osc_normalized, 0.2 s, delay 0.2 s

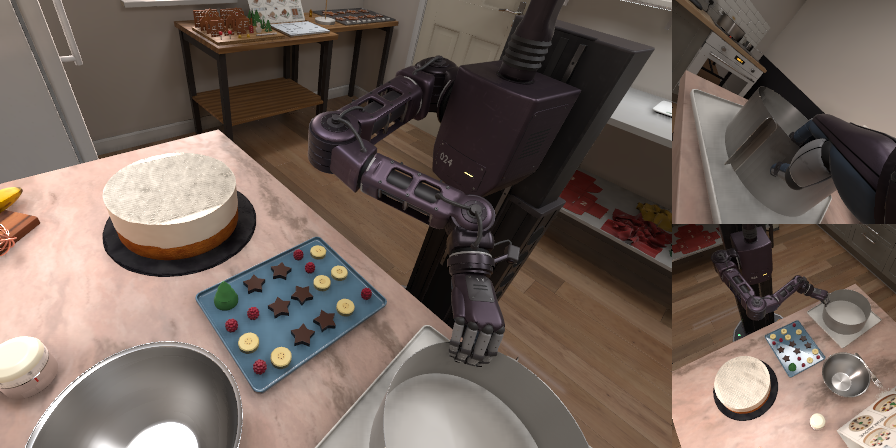R 359 287 71, 23 34 -91, 53 74 41, 0, tips 13 33 104, 18 43 104, 3 40 104, -11 40 102, -23 47 91. Base. Camera 705 366 527, -47 -59 -66, -83 54 11

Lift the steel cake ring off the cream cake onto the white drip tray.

[-0.007, 0.002, -0.028, 0.000, 0.000, 0.000, 1.00, 0.000, 0.000, 0.000, 0.000, 0.000, 0.000, 0.000, 0.000, 0.000, 0.000, 0.000, 0.000, 0.000, 0.000, 0.000, 0.000, 0.000, 0.000]
